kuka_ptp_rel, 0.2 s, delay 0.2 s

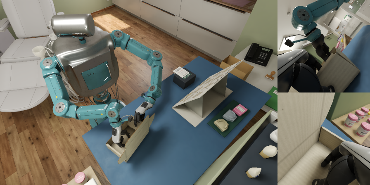R joints 83 13 -71 69 44 -93 124, 649 -87 25, 18 40 -90, 40 -86 -30, 21, tips 15 22 124, 15 72 125, 6 43 75. L joints 74 34 -75 80 129 -25 -74, 611 27 45, 35 -51 -78, -18 79 -59, 19, tips 15 -24 123, 15 -72 125, 6 -45 66. Torso joints 258. Base. Camera 1011 -198 898, -54 33 -77, 58 81 -6

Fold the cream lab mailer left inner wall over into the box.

R: PTP_REL {A1 0.02, A2 -0.03, A3 0.01, A4 -0.08, A5 0.01, A6 0.02, A7 -0.04}
R: GRIP(26.6)
L: PTP_REL {A1 5.59, A2 -0.75, A3 -6.97, A4 0.14, A5 -3.79, A6 1.56, A7 8.17}
L: GRIP(15.4)
L: SET_index({index_x 0.1, index_y -1.2, index_z 0.1})
